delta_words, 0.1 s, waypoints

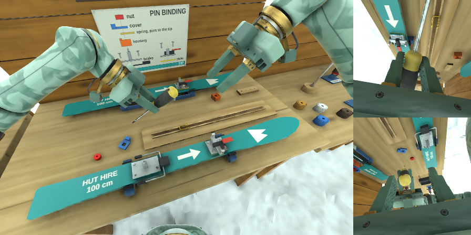R 101 186 287, -61 78 -13, 21 0 -98, 52. L -67 280 295, 62 78 2, -3 0 100, 26. Base. Head 0 49. Camera 507, 0 75 66, 100 0 0

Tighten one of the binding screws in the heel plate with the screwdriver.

R left 57 up 1 tipnear 1 cw 12 tipleft 6 L right 13 up 6 near 9 cw 1 tipright 2 close 26 B500500499 E501500
